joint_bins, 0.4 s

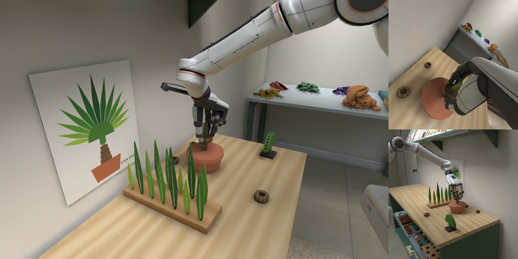R joints 15 40 80 -63 78 86, 658 -296 942, -1 0 -100, -25 -97 0, 47, tips 22 32 176, 34 101 178, 9 101 178, -14 61 79, -31 59 72. Torso joints 539. Base. Camera 490 480 1315, 24 -88 -40, -96 -26 -1

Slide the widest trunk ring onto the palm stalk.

128 138 131 127 117 142 61 128 128 128 128 128 128 128 128 128 128 128 128 128 128 128 128 128 128 128
